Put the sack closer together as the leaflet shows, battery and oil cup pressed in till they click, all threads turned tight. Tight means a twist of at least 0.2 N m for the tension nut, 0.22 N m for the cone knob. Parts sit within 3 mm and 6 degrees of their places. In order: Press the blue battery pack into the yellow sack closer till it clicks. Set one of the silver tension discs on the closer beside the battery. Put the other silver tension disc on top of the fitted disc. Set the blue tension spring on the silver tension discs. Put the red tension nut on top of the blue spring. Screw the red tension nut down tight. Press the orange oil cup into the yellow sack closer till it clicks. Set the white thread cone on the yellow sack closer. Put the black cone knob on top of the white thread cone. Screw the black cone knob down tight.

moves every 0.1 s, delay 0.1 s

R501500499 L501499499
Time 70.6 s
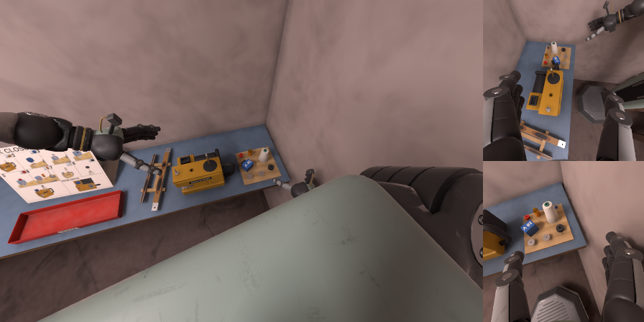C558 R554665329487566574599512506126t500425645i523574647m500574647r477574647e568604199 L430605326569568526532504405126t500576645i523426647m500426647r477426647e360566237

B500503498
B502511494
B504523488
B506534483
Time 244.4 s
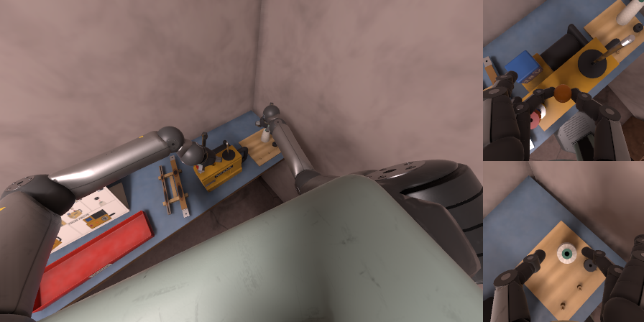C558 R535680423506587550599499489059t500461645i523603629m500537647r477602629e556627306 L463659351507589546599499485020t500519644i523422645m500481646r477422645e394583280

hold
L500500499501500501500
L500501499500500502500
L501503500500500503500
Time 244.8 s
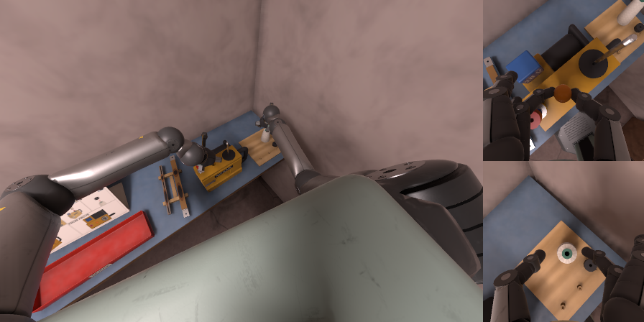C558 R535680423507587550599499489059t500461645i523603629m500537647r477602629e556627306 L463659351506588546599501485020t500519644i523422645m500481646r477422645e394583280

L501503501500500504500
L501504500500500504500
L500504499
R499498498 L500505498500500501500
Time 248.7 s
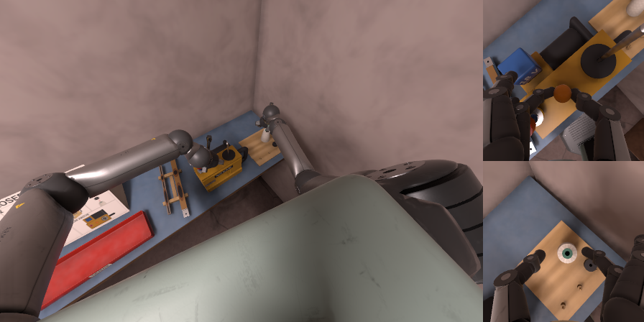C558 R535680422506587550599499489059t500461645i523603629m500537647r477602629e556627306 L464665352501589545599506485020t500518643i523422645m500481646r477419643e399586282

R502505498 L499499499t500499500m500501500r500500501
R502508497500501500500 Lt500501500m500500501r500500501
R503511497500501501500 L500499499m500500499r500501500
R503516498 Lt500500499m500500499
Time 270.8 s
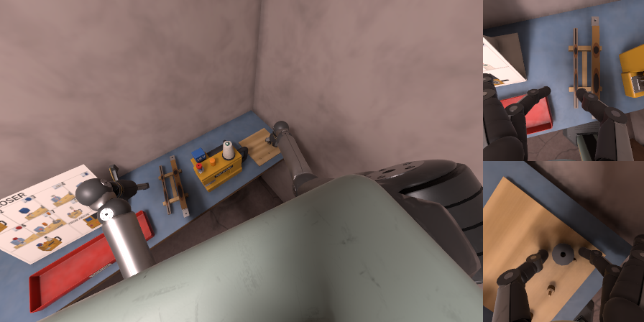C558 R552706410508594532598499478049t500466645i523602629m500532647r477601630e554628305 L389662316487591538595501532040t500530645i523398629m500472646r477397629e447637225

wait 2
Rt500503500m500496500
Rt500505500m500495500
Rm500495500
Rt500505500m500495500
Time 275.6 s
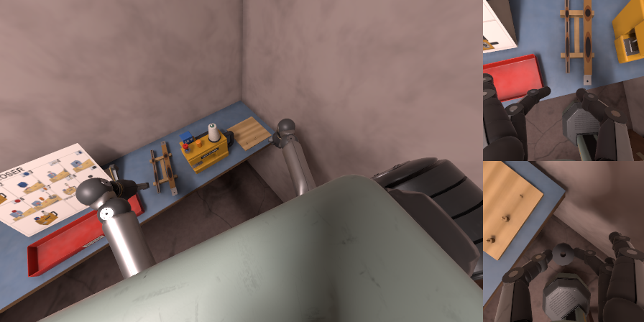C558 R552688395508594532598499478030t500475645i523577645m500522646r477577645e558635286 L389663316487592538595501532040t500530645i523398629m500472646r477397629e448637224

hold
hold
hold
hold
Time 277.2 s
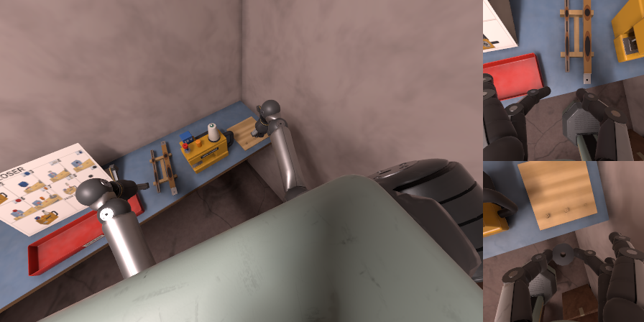C558 R523666397495595529590491544030t500475645i523577645m500522646r477577645e545632295 L389662316487591538595501532040t500530645i523398629m500472646r477397629e447637225

R471482501498477499500
R471482500497477500500
R470483499497477500500
R470483500498477500500
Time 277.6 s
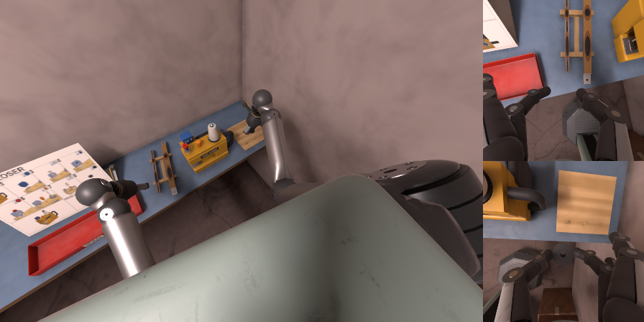C558 R509658398488597523569492572030t500475645i523577645m500522646r477577645e534628300 L389662316487591538595501532040t500530645i523398629m500472646r477397629e447637225

R471483500498477500500
R471483499498476501500
R470483498498476502500
R470483498497477502500
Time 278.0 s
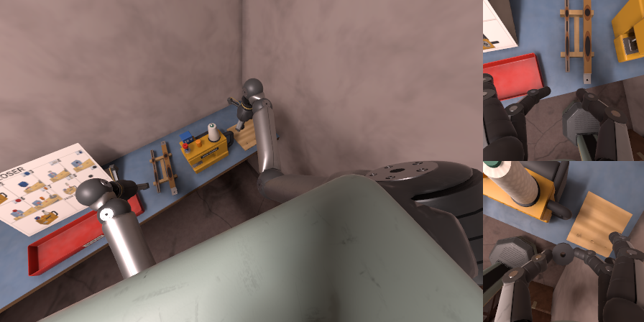C558 R496651398480597514538495592030t500475645i523577645m500522646r477577645e522622306 L389662316487591538595501532040t500530645i523398629m500472646r477397629e447637225

R470483499497478503500
R469483499498477503500
R469483498499478504500
R470483497499480504500
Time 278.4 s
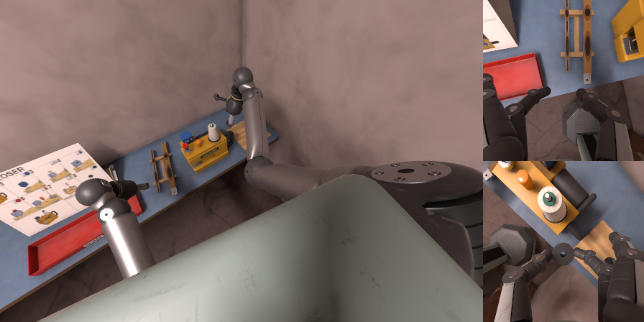C558 R482644397473596502504499600030t500475645i523577645m500522646r477577645e513613313 L389662316487591538595501532040t500530645i523398629m500472646r477397629e447637225

R473486496498483504500
R479489497499486503500
R486494498499491503500
R492499498499495502500
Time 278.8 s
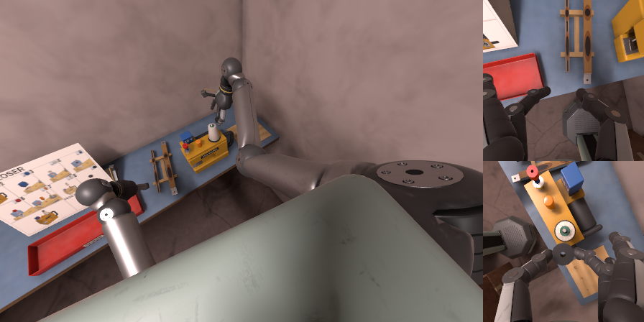C558 R470638396469595492477501597030t500475645i523577645m500522646r477577645e507605317 L389662316487591538595501532040t500530645i523398629m500472646r477397629e448637225

R498503499500497501500
R501504499
R501503499
R501502499
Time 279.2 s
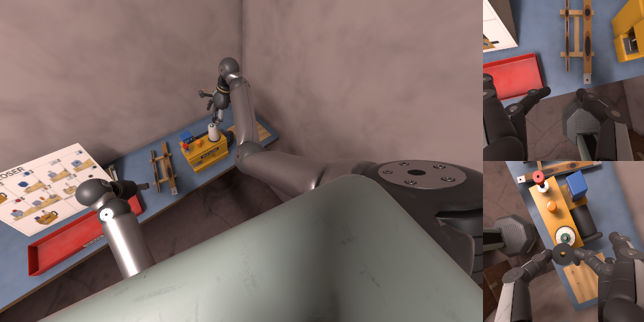C558 R468639396468594489472501596030t500475645i523577645m500522646r477577645e506603318 L389662316487591538595501532040t500530645i523398629m500472646r477397629e447637225

R501501499
hold
R501500498
hold
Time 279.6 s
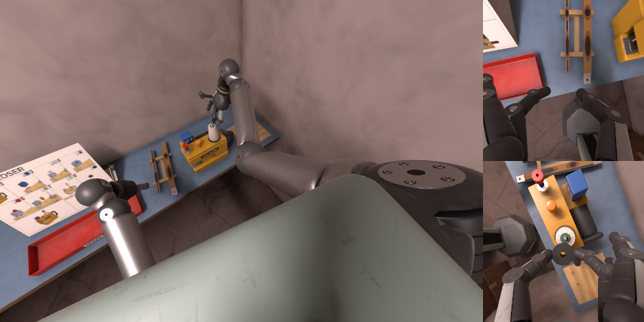C558 R468640396468594489472501596030t500475645i523577645m500522646r477577645e506604318 L389662316487591538595501532040t500530645i523398629m500472646r477397629e447637225

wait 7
R501499499
hold
hold
hold
R500499499
R498499499
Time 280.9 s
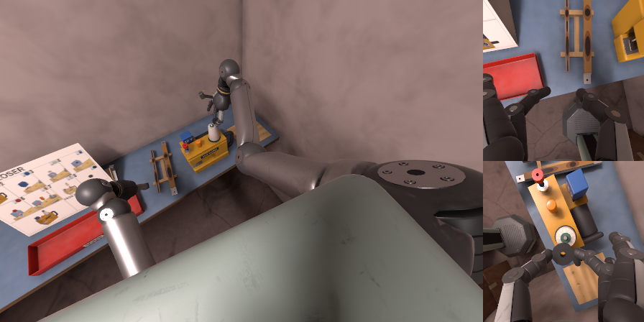C558 R468641396468594489472501596030t500475645i523577645m500522646r477577645e506604318 L389662316487591538595501532040t500530645i523398629m500472646r477397629e447637225

R497499498
R497500498
R496500498
R495499498501500501500
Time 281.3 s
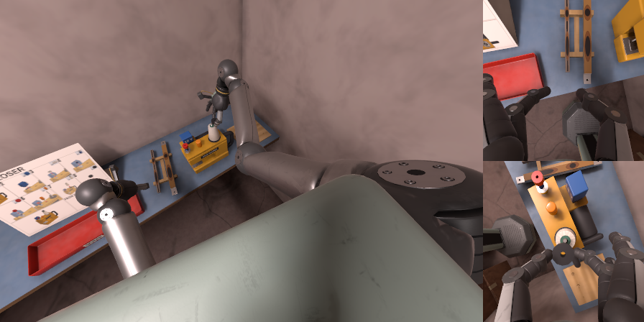C558 R466641395468594489472501596030t500475645i523577645m500522646r477577645e506604318 L389662316487591538595501532040t500530645i523398629m500472646r477397629e447637225

R495499498
R496500498
R496499499
R495499499
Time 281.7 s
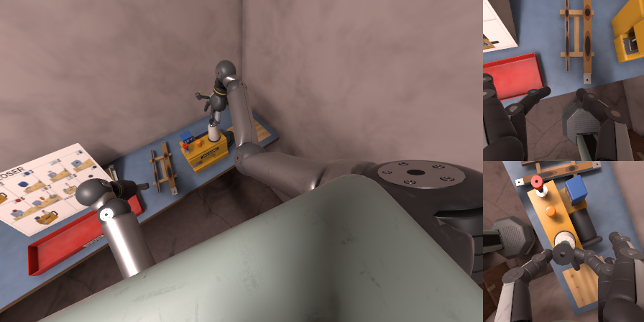C558 R464641395467594490472500596030t500475645i523577645m500522646r477577645e506604317 L389662316487591538595501532040t500530645i523398629m500472646r477397629e447637225

R496500499
R497501499500500501500
R499502499
R500504498
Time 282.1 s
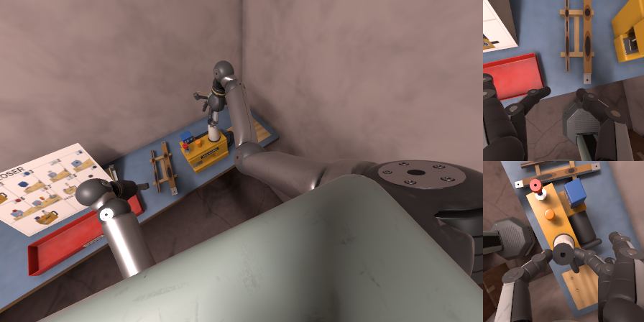C558 R462641395466594490472500596030t500475645i523577645m500522646r477577645e506603318 L389662316487591538595501532040t500530645i523398629m500472646r477397629e448637225

R501505498
R501504499
R501503499
hold
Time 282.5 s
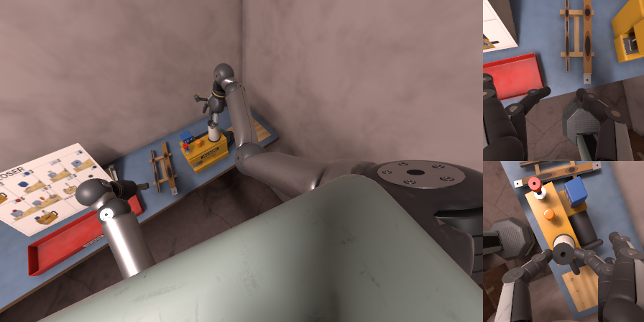C558 R462644395466594490472500596030t500475645i523577645m500522646r477577645e506604318 L389662316487591538595501532040t500530645i523398629m500472646r477397629e448637225

hold
R501500499500508500500
R501500498500516500500
R502500498500523500500
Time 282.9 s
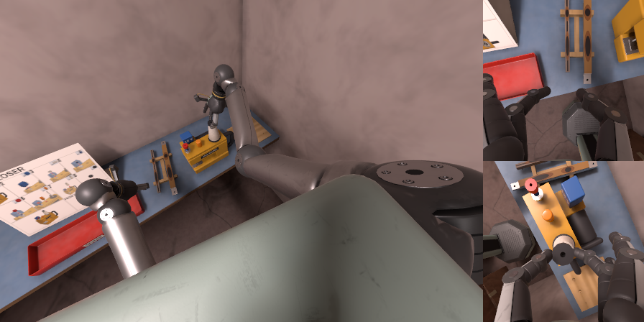C558 R462644395466594493480500598030t500475644i523577645m500522646r477577645e506605317 L389662316487591538595501532040t500530645i523398629m500472646r477397629e448637225

R501500498500528500500
R501500497500530500500
R501500498500530500500
R501500498500524500500
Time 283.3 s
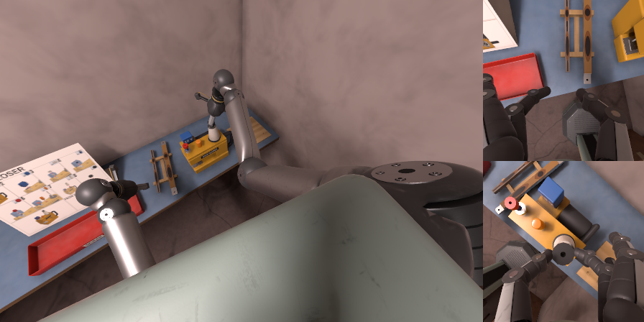C558 R462644395466594507521500598030t500475644i523577645m500522647r477577645e508612310 L389662316487591538595501532040t500530645i523398629m500472646r477397629e447637225

R501500498500516500500
R501500499500508500500
hold
hold
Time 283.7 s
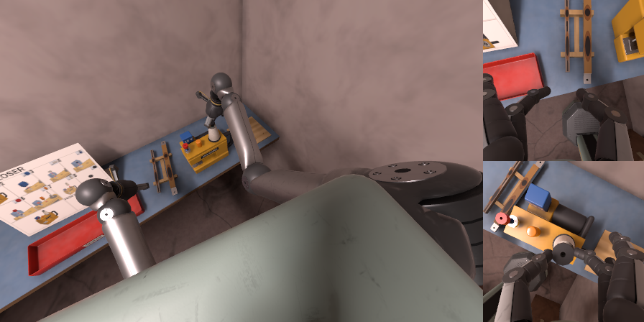C558 R462644395469594514540500591030t500475644i523577645m500522647r477577645e512616307 L389662316487591538595501532040t500530645i523398629m500472646r477397629e447637225

hold
R501500499
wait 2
Rt500505499m500492498
R501500499500498498500t500501500m500499500
R500500499499492493500t500499500m500501500
R500499500499484488500
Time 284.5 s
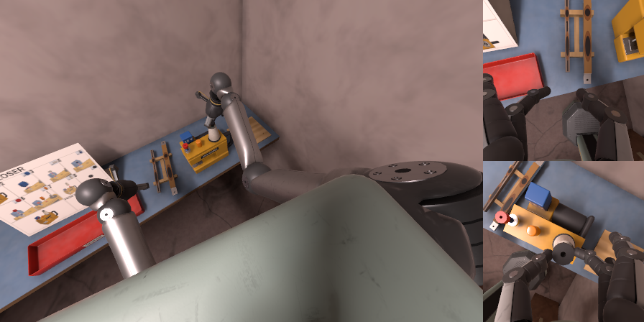C558 R462644395471595513538499593032t500474645i523577645m500524647r477577645e512616308 L389662316487591538595501532040t500530645i523398629m500472646r477397629e447637225

R499498501499473484500t500499500m500500499
R498498501499463482500t500499500
R499497500499455484500t500495500i500502499m500504500r500502499e492467529
R500497500498451487500t500494500i500512493m500505500r500513493
